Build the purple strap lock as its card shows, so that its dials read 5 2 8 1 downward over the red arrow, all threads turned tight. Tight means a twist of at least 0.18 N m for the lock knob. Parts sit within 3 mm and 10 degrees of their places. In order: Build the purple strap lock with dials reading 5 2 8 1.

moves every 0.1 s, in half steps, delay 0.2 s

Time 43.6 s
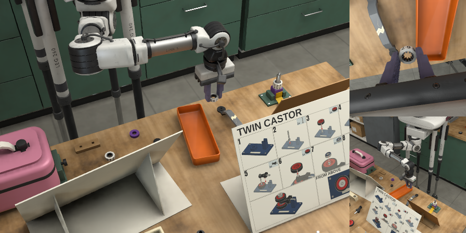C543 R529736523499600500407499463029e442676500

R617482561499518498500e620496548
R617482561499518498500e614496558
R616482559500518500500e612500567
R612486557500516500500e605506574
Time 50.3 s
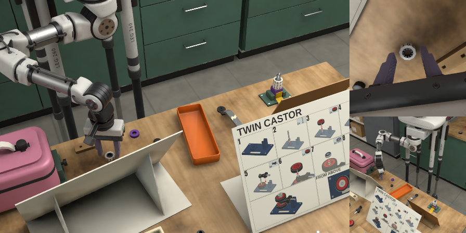C543 R444761486500600500401500510044e365692527

R500502500500500500460
hold
hold
R500500500500500500465
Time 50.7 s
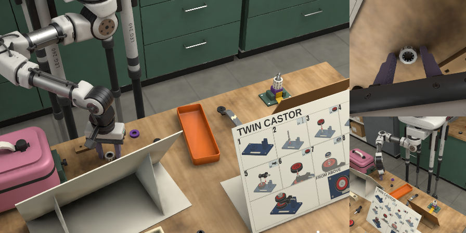C543 R445763486500600500401500511042e365693527

hold
hold
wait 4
R500484500
R501464502500498500500
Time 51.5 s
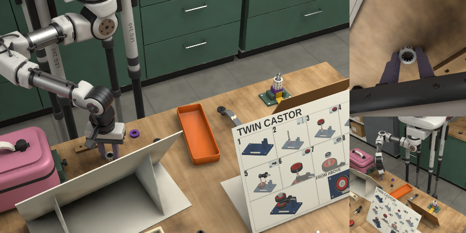C543 R445763486500600500401500511029e365693527

R519434510500492500500e512462495
R544414521502488499500e524452485
R578426536500484500500e546458464
R605454550500480500500e568472445
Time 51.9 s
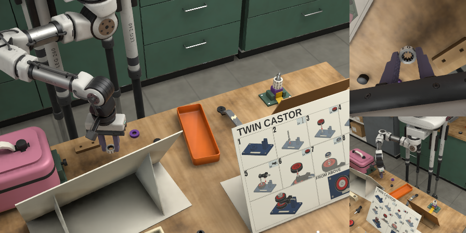C543 R447753487500600499400500507029e365689527

R622474557501480502500e585480433
R626480559502480499500e596482434
R624482560502480499500e603484439
R623482558502480499500e611484445
